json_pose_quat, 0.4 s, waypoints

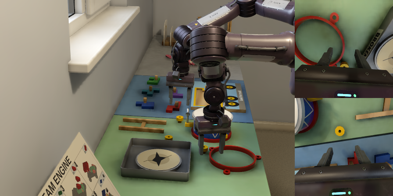R 573 -162 76, 0 -1 -100, 98 20 0, 60. L 355 145 44, -1 1 -100, 86 51 0, 59. Base. Camera 59 1449 745, 35 -86 -36, -92 -38 1
{"right": {"position": [0.573, -0.162, 0.076], "rotation": [0.002, 0.634, 0.773, -0.002], "gripper": 0.060}, "left": {"position": [0.355, 0.145, 0.044], "rotation": [0.005, -0.493, -0.870, 0.000], "gripper": 0.059}, "base": [0.000, 0.000, 0.000]}

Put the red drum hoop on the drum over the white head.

{"left": {"position": [0.356, 0.146, 0.017], "rotation": [0.003, -0.493, -0.870, 0.000]}}
